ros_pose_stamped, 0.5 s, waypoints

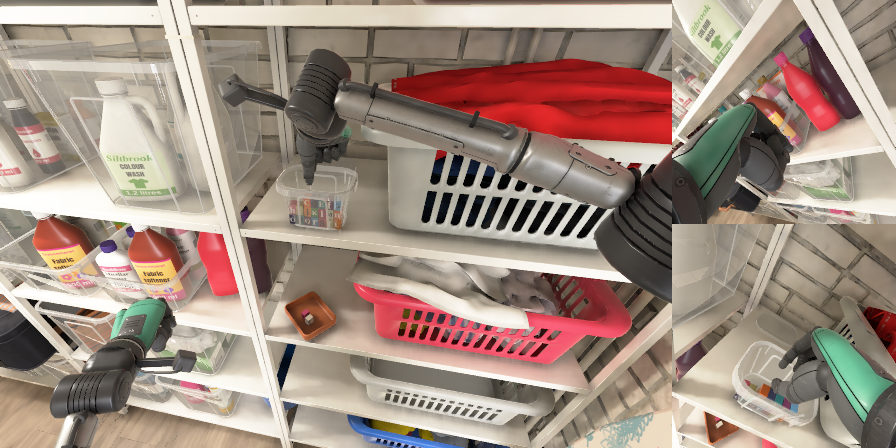R 551 146 1299, 22 17 -96, 97 3 23, 7, tips 15 31 125, 15 63 125, 7 44 74, -10 41 66, -22 39 60. L 388 411 1017, 46 19 -87, -80 -33 -50, 0, tips 21 -44 80, 18 -48 125, 6 -44 75, -10 -40 66, -22 -38 60. Camera 87 15 1529, 80 15 -58, 18 -98 0
right_pose: {position: {x: 0.5514, y: 0.1455, z: 1.2990}, orientation: {x: 0.682, y: 0.718, z: 0.139, w: 0.019}}
right_gripper: {position: 0.0073}
right_thumb: {thumb_x: 0.0149, thumb_y: 0.0307, thumb_z: 0.1248}
right_index: {index_x: 0.0152, index_y: 0.0625, index_z: 0.1254}
right_middle: {middle_x: 0.0066, middle_y: 0.0435, middle_z: 0.0740}
right_ring: {ring_x: -0.0096, ring_y: 0.0405, ring_z: 0.0661}
right_little: {little_x: -0.0215, little_y: 0.0387, little_z: 0.0598}
left_pose: {position: {x: 0.3882, y: 0.4108, z: 1.0165}, orientation: {x: -0.804, y: 0.536, z: -0.143, w: 0.213}}
left_gripper: {position: 0.0000}
left_thumb: {thumb_x: 0.0213, thumb_y: -0.0442, thumb_z: 0.0801}
left_index: {index_x: 0.0177, index_y: -0.0477, index_z: 0.1245}
left_middle: {middle_x: 0.0061, middle_y: -0.0438, middle_z: 0.0745}
left_ring: {ring_x: -0.0101, ring_y: -0.0401, ring_z: 0.0661}
left_little: {little_x: -0.0222, little_y: -0.0384, little_z: 0.0595}

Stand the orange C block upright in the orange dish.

right_pose: {position: {x: 0.5479, y: 0.1466, z: 1.2694}, orientation: {x: 0.674, y: 0.697, z: -0.006, w: -0.246}}
right_gripper: {position: 0.0082}
right_thumb: {thumb_x: 0.0147, thumb_y: 0.0309, thumb_z: 0.1248}
right_index: {index_x: 0.0159, index_y: 0.0630, index_z: 0.1252}
right_middle: {middle_x: 0.0066, middle_y: 0.0436, middle_z: 0.0741}
right_ring: {ring_x: -0.0096, ring_y: 0.0406, ring_z: 0.0654}
right_little: {little_x: -0.0210, little_y: 0.0391, little_z: 0.0591}
left_pose: {position: {x: 0.3881, y: 0.4111, z: 1.0166}, orientation: {x: -0.804, y: 0.536, z: -0.143, w: 0.213}}
left_thumb: {thumb_x: 0.0213, thumb_y: -0.0444, thumb_z: 0.0801}
left_index: {index_x: 0.0171, index_y: -0.0473, index_z: 0.1247}
left_middle: {middle_x: 0.0060, middle_y: -0.0435, middle_z: 0.0747}
left_ring: {ring_x: -0.0101, ring_y: -0.0400, ring_z: 0.0666}
left_little: {little_x: -0.0219, little_y: -0.0382, little_z: 0.0602}
